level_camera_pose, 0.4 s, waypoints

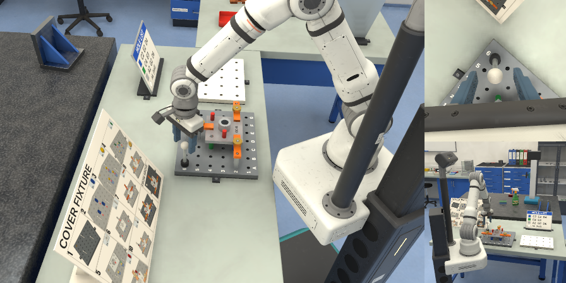R -46 852 853, 0 100 0, -69 0 72, 56. Base. Camera 1816, 3 70 71, 100 -4 0
R489713463500600500431500572056 B500500500

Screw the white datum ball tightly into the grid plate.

R495694463499600500430500572060
